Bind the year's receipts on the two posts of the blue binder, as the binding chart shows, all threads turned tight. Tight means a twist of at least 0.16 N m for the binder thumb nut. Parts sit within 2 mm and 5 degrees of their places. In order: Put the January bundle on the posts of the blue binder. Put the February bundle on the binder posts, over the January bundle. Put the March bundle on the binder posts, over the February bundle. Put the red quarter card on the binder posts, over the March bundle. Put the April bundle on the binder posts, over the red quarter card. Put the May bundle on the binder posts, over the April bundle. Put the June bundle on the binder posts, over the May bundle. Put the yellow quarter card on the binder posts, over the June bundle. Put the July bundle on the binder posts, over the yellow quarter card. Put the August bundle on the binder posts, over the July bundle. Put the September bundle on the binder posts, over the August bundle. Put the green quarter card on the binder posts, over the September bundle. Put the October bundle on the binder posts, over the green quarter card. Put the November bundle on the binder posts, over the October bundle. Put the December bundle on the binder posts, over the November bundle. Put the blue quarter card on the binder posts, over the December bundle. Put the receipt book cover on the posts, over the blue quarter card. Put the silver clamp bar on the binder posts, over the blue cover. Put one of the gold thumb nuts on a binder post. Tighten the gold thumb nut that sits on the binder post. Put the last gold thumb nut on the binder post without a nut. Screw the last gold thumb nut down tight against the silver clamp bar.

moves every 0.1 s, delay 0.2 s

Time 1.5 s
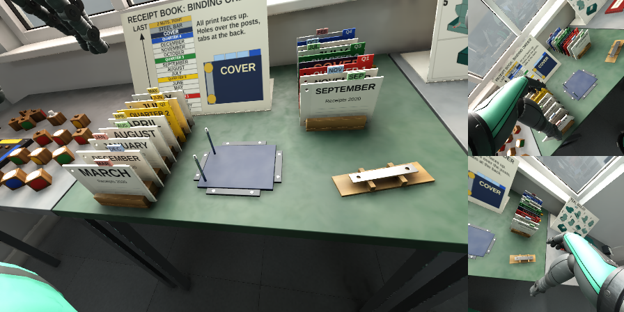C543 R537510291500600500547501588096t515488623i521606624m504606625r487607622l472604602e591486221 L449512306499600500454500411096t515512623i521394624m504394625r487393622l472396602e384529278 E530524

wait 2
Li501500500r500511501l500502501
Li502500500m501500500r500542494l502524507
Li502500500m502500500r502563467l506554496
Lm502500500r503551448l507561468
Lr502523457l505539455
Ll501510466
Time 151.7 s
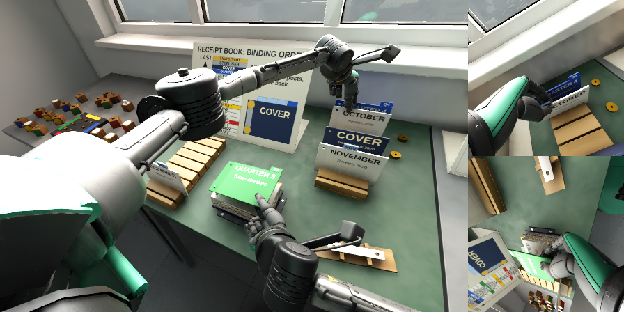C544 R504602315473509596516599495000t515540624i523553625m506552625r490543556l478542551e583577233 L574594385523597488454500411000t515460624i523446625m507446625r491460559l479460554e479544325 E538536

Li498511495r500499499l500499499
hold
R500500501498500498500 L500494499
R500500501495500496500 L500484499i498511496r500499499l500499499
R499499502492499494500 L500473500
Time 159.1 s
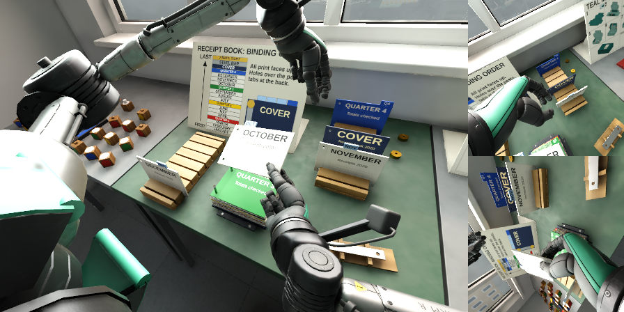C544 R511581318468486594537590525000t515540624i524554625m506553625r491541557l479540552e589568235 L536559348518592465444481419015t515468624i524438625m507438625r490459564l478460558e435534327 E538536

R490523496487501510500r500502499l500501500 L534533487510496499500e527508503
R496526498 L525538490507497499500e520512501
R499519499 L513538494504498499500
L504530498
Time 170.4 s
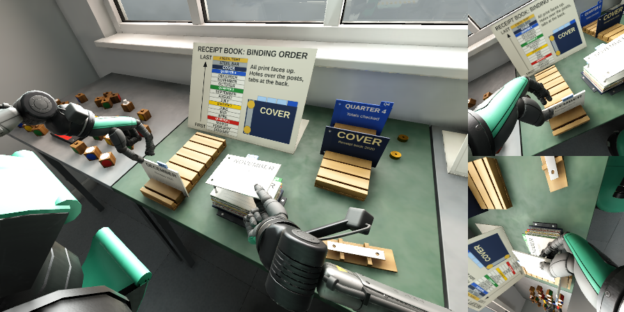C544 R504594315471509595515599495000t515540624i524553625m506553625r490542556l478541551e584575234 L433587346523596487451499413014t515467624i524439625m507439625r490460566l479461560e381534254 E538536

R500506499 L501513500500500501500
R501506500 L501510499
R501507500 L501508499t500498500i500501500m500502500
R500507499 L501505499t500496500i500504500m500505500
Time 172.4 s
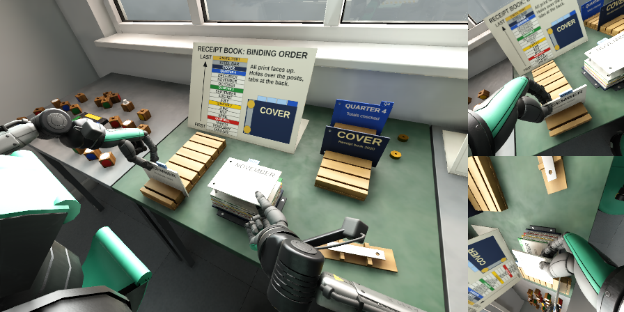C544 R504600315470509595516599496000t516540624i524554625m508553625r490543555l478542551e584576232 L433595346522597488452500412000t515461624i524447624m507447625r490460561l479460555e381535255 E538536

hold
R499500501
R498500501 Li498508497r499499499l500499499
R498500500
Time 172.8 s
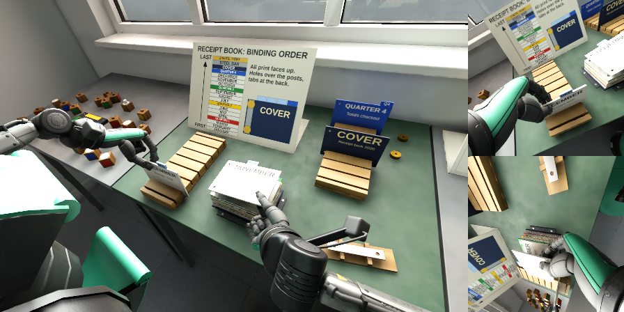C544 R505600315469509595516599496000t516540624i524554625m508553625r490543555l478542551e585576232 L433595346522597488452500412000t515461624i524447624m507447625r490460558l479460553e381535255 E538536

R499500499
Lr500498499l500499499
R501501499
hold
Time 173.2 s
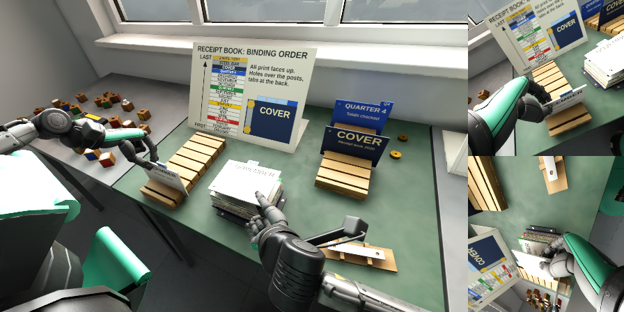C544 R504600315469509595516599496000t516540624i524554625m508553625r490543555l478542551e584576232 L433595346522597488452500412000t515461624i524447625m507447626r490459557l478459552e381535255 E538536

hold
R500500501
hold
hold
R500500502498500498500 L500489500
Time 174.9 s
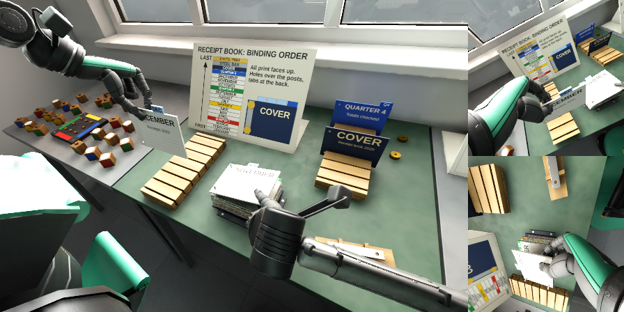C544 R504601317472529591531593480003t516537625i524556626m508555626r490543555l478542551e580571241 L447557347521596479449492414000t516461624i524447625m509448625r490457556l478458551e382529264 E538536

R513501496i500504500m499505500r500500505l500499504 L554496502491504501500
R515502496m499503500r500499504l501498504 L555496502491504501500
R516502497m499502500r500499507l501499505 L555496502491504501500
R516502497m499502500 L554496502491504500500
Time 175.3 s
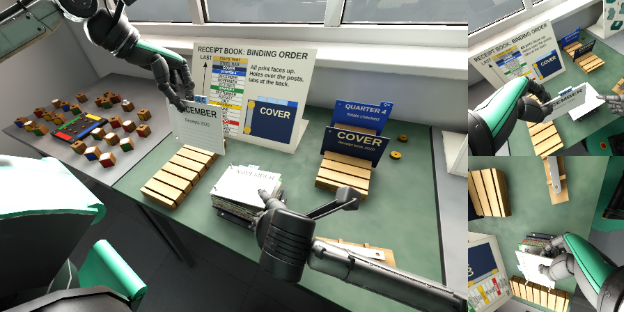C544 R508601316471529591530593480014t515532625i524562626m507561625r490542559l478540554e582571239 L470555347518592464444479420000t516461624i524447625m509448625r490457556l478458551e387528286 E538536

R513501497i500499500m499500500r500499504l500500503 L554496501491504500500
R508496497504499498500m500499500r500500502 L554496501491504501500
R503489498510498495500l500500501 L552497501491504501500
R500484499514498493500 L544497501493503501500
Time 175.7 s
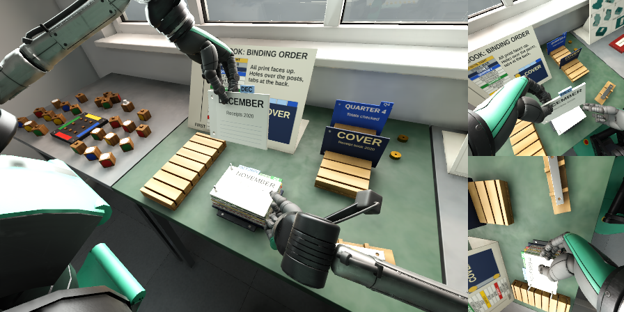C544 R513602315471529591530593480015t515532624i524562625m506563625r490540565l479539558e587570235 L490554347515586452440469426000t516461624i524447625m509448625r490457556l478458551e402532307 E538536

R500482499516498492500 L533498500495502500500e531502519
R502481500516497492500 L518499499497501500500e516499509
R504481500517497492500i500501500 Lt500480492i498507497m496512493
R506482501517497492500 L500499500
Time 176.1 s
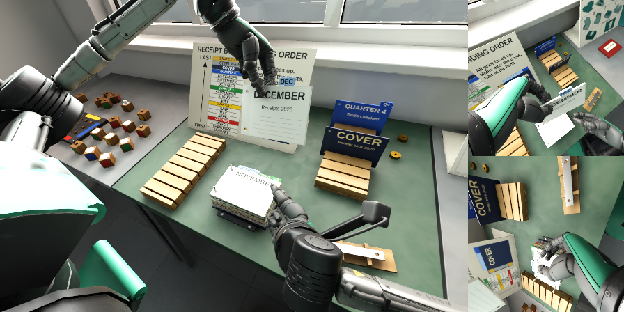C544 R514595314470513595541591501014t515532624i524561625m506562625r490540566l479539559e589568234 L510553348511580441437460434000t516461624i524447625m509448625r490457556l478458551e419536321 E538536

R509483502517497492500t500499500m500501500
R512485503517497492500 Li499508497m500511494
R513486503517497492500t500499500i500501500
R514486503517497492500t500499500m500501500
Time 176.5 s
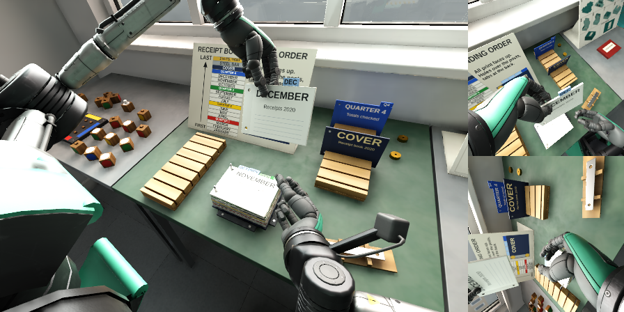C544 R517587315467496594550584522015t515532624i524562625m506562626r490540566l479539559e593566232 L510553348511580441437460434000t515461624i523446625m504448625r490457556l478458551e421536322 E538536

R515486504517497492500t500499500i500501500
R515486504517498492500
R515486504517498492500t500499500i500501500m500501500
R515485504517497492500
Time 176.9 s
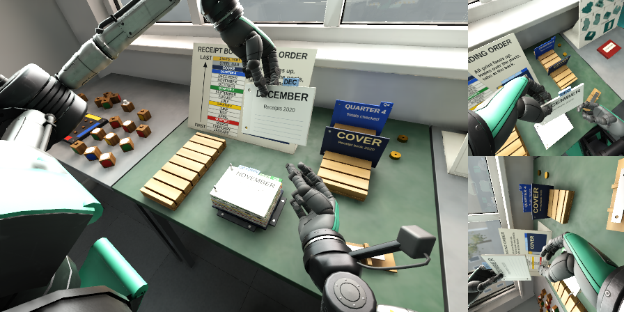C544 R523580317460475588558567546017t515531625i524563625m506563626r490540566l479539559e597564228 L510553348511580441437460434000t514461624i524446625m504448625r490457556l478458551e421536322 E538536

R514486504516497492500i500501500m500501500
R512488503513497493500
R509492502510498495500
R505495501506499497500
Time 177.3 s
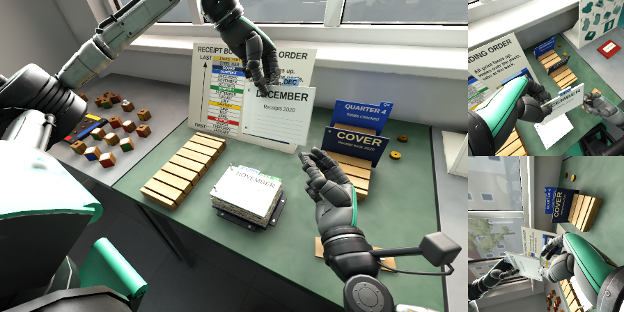C544 R528574318453461580563549560019t515530625i524564625m507564626r490540566l479539559e601562224 L510553348511580441437460434000t514461624i524446625m504448625r490457556l478458551e421536322 E538536

Lt500480492
hold
hold
R496501505500499505500
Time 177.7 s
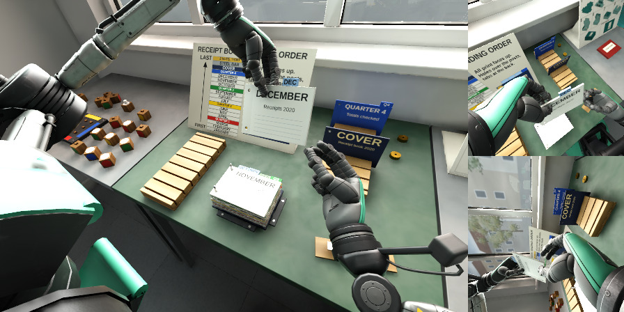C544 R531571319450457575564540566019t515530625i524564625m507564626r490540566l479539559e602561223 L510553348511580441437460434000t514461624i524446625m504448625r490457556l478458551e421536322 E538536

R493501511500497510500t500501500i500499500m500499500
R491499514500497509500
R491495515500498506500t500502500i500497500m500497500
R491493514t501506499i499497499m500497499 Li498509496
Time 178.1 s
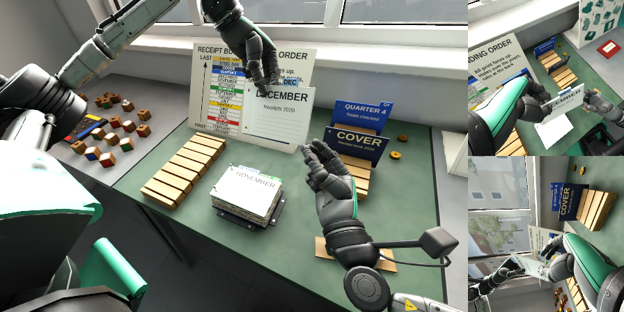C544 R529571322452452573558545568019t515530625i524564625m507564626r490540566l479539559e600563224 L510553348511580441437460434000t514461624i524446625m504448625r490457556l478458551e421536322 E538536

R492493511t500502500i500498500m500497500
R495495507t500504500i500495500m500495500
R498497503t500503500i500496500
Rt500504500i500495500m500495500
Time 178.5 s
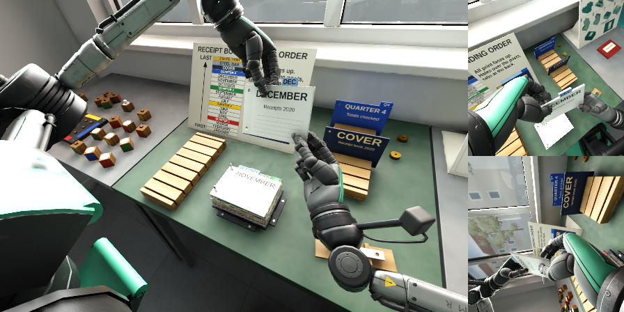C544 R525569327453450573556547569012t515534624i524561625m507560625r490540566l479539559e597563229 L510553348511580441437460434000t514461624i524447625m504448625r490457556l478458551e421536322 E538536

R500499500t500504500i500495500m500495500
Rt500504500i500495500m500495500
Rt500499500i500495500m500499500
Rt501508497i499497498m499496497r500500499
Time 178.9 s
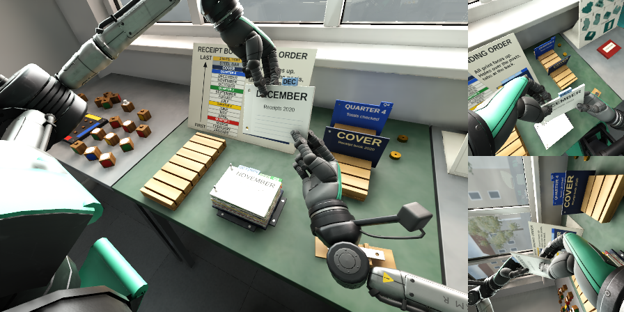C544 R525568328453450573556547568002t515537625i524555626m507555626r490540566l479539559e596563230 L510553348511580441437460434000t514461624i524447625m504448625r490457556l478458551e421536322 E538536

Rt502517493i498494497m499493495r500500497l501500498 Lt500485494i498506497m501509495
Rt503524490i498492496m499490495 L500499500t500495498i499502499m501503498
Ri498491496m499490495r500500497l501501497 L499498501t500501500i500499500m500499500
Rt502521491r500500497 L499496502t500501500m499499500
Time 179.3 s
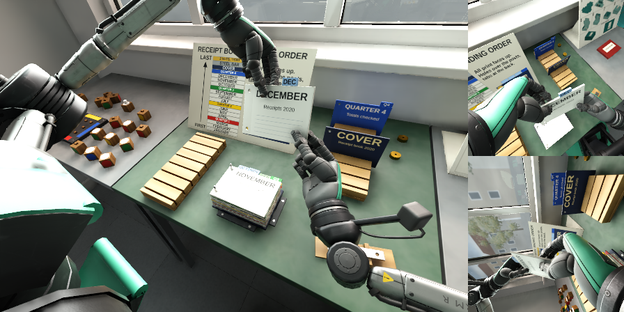C544 R525568328453450573556547568000t515538624i524553625m506554625r490540565l479539559e596563230 L510553348511580441437460434000t514461624i524447625m504448625r490457556l478458551e421536322 E538536

R499502498499500500500l500500498 L499494504
R496510493497500502500r500500497l500500498 L500486511t500500499i500499500m500499500
R491517489493501504500 L503481518502500500500t500503500i500496500m500496500
R487517488487502508500r500501497l500501498 L517490521506498499500t500505500i500494500m501493500r500502504l501502502
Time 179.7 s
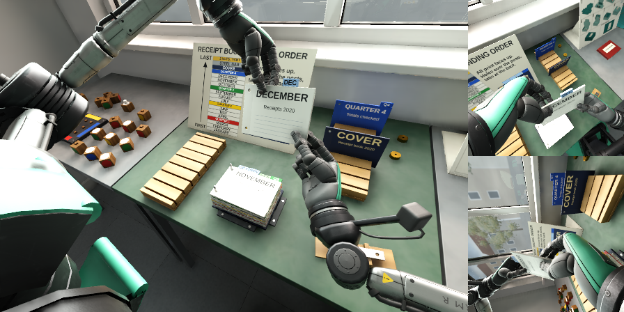C544 R525569328453451573556547568000t515540624i524553625m505554625r490540561l479540556e596563230 L510551349511580441437460434003t514464624i524445625m504447625r490457556l478458551e421535322 E538536

R483512489481502511500 L533504521509496498500m501494500r500501504l500501503
R482509490478502513500r500501498l500501498 L542514519511495497500t501502500m502496500r500502507l501502506
R481508491478502513500 L544517518513495497500l500501503
R481509491478502513500r500501498l500501498e491499512 L543519517513495497500m501499500r500500503l501502503e522503506
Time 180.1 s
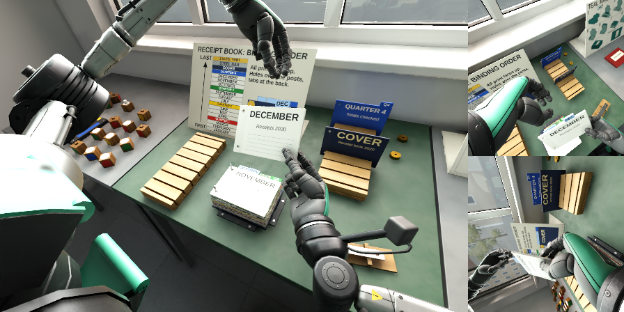C544 R519576323460463584550568554000t515540624i524553625m505553625r490541558l479540553e594567230 L519549359515584449438467428013t514468624i524440625m505440625r490459559l478459553e430535326 E538536

R481509491477502513500e490499513 L543519517513495497500r500500502l501501503e523502505
R482508491477502513500 L544518517513494497500r500500502
R482508491477502513500 L544518517513494497500r500500502l500500502
R482510491478502513500 L544519517513495497500
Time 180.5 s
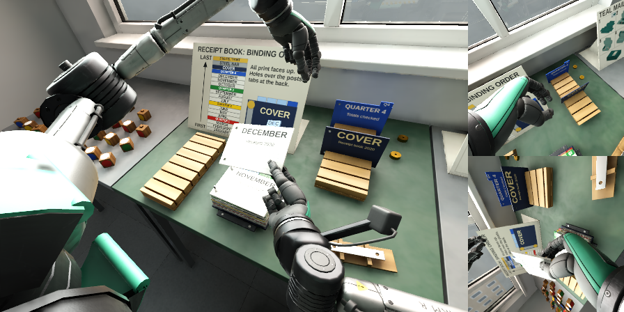C544 R512581319469486594535590526000t515540624i524553625m505553625r490542556l478542551e590567234 L538557367521591465443483420014t515468624i524439625m506439625r490459564l479461558e440536328 E538536

R483514492480501512500 L544519517513495497500r500500501
R489521495487501508500 L544519517513495496500
R496525499494500503500 L544519517513495496500
R499517500 L544519517513494497500e536504496
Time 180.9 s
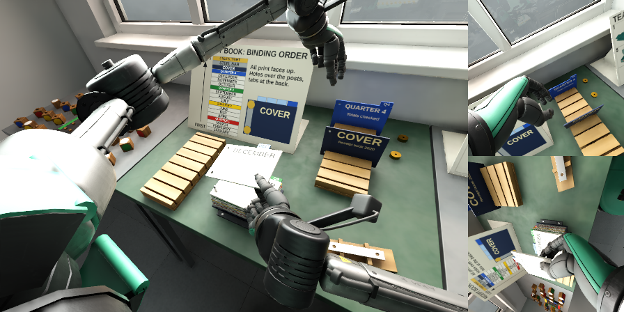C544 R504587316472509595519598496000t515540624i524553625m505553625r490542556l478542551e585569238 L557564375527595483449499414014t515468624i524439625m506439625r490459566l479461559e453539330 E538536

R501506500 L543519516513494497500
L537526515511496497500
R500499499 L528534514508497497500
L516534511505498498500
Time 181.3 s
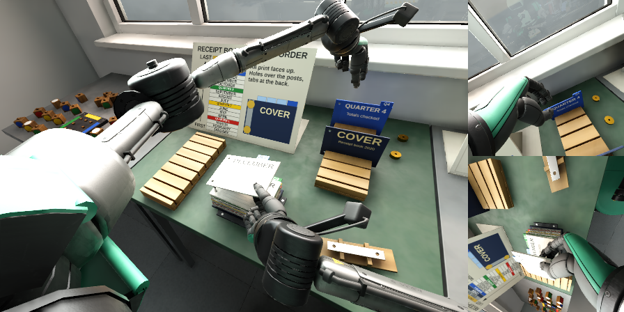C544 R504594316471512595517598493000t515540624i524553625m505553625r490542556l478542551e584571237 L573571383531595500455514412014t515468624i524439625m506439625r490460566l479461559e469541328 E538536

L507529507
L502517503
Ri497490495r499501500 L500507500
hold
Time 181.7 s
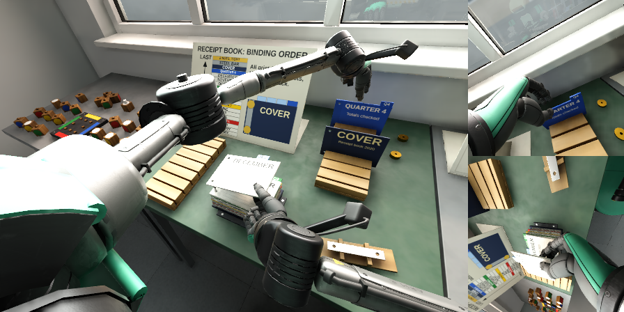C544 R504593315471512595517598493000t515540624i524553625m505553625r490542556l478542551e584571237 L581585388532594507458521412014t515468624i524439625m506439625r490460566l479461559e478546325 E538536

hold
R500505500499501501500 L501508502
R500510499t501520492 L502515504500499500500
R500511499499500501500 L503518504500498500500
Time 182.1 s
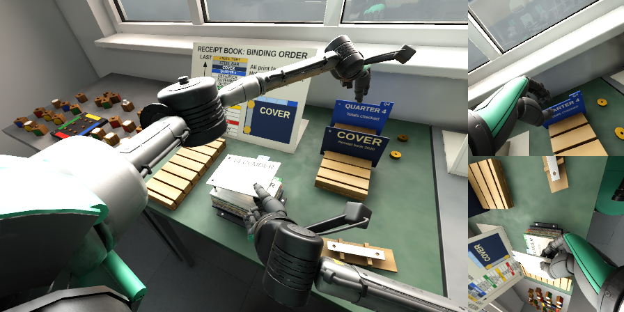C544 R504593316471511595517598493000t515540624i523553625m505553625r490543556l478542551e584571237 L581587388533594508458522412014t515468624i524439625m506439625r490460566l479461559e479547325 E538536

R500508500 L503515502
R500507500 L503511501
R500506499 L502508501t500499500i499501500m500502500
R500504499 L502505500t500496500i499503500m500504500
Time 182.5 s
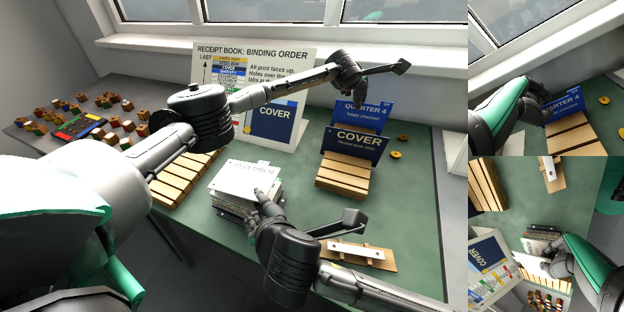C544 R504597315472513595516598492000t514540624i522553625m505553625r490543556l478542551e584573236 L582594389533594508460521411014t515468624i524439625m506439625r490460566l479461559e482549323 E538536

L501504500m500504500
Li500503500m500505500
Lt500497500i500503500m500505500
Lt500497500m500505500
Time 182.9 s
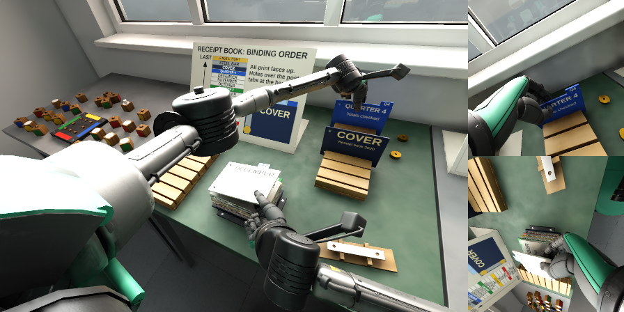C544 R504599315472513595516598492000t514540624i522553625m505553625r490543556l478542551e584573235 L583596390533594508460521411008t515465624i523441625m506442625r490460566l479461559e483550322 E538536

Lt500497500i500503500m500505500
Lt500501501i500503501m501500500
Lt500501500i500503500
Lt500501500i500504500m500499499
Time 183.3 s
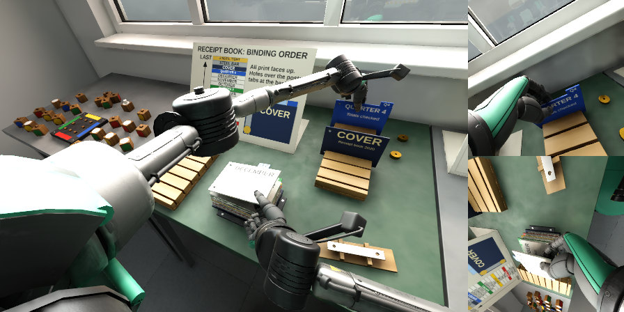C544 R504599315472513595516598492000t514540624i522553625m505553625r490543556l478542551e584573235 L583597390533594508460521411002t515463624i524445625m506447626r490460566l479461559e483551322 E538536

Lt501490497i499503498m499506498r500500499
L500498500t502482494i498506497m499510496r500500497l501499498
R500499502497500497500 L500488500t503476490i498509495m499512494
R501498503493499493500 L500477500t503478491i498509496r500500497l501500497e496488504
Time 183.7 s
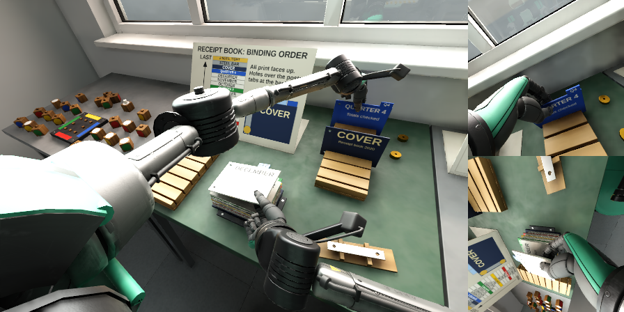C544 R504599315472513595516598492000t514540624i522553625m505553625r490543556l478542551e584573235 L583597390533594508460521411000t515462624i523448625m506448625r490459566l479461559e483550322 E538536

R500497502492499492500 L498466498t502479491r500500497l500500497e494483506
R500498501493499493500t501515494i499492497m500493496 L498459497500499500500
R500499502496499496500t500505498i500497499m500498499 L498451495r500500497l500500498
Rt500499500i500501500m500501500 L497448494r500500497l500499498
